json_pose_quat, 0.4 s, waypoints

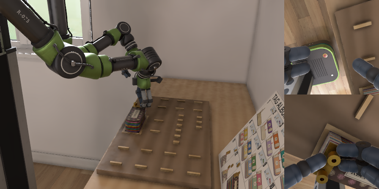R 411 271 78, 1 -2 -100, 54 -84 2, 12, tips 0 -15 129, 12 15 130, -12 15 131. L 319 483 131, 0 0 -100, 93 -36 0, 53, tips 0 36 133, 12 -35 134, -12 -35 134. Base. Camera 638 -836 583, -19 91 -37, 98 21 1
{"right": {"position": [0.411, 0.271, 0.078], "rotation": [0.010, 0.959, 0.284, 0.004], "gripper": 0.012, "thumb": [0.000, -0.015, 0.129], "index": [0.012, 0.015, 0.130], "middle": [-0.012, 0.015, 0.131]}, "left": {"position": [0.319, 0.483, 0.131], "rotation": [0.001, 0.825, 0.565, 0.000], "gripper": 0.053, "thumb": [0.000, 0.036, 0.133], "index": [0.012, -0.035, 0.134], "middle": [-0.012, -0.035, 0.134]}, "base": [0.000, 0.000, 0.000]}

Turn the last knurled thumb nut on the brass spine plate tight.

{"right": {"position": [0.410, 0.272, 0.080], "rotation": [0.002, 0.936, 0.351, -0.001], "gripper": 0.000, "thumb": [0.000, -0.010, 0.127], "index": [0.012, 0.010, 0.129], "middle": [-0.012, 0.010, 0.129]}}
